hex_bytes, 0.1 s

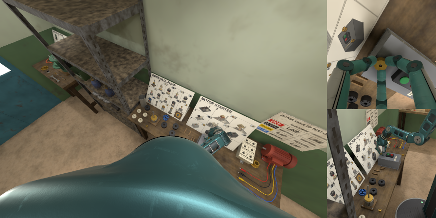R 351 829 236, -2 100 -1, -49 -1 -87, 19, tips 0 -20 152, 14 8 152, -15 9 152. Base. Camera 926, 0 85 52, 100 0 0

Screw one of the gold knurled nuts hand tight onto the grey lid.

8008008007FF7F6900F7E8008008008037F47FE800800800800800800
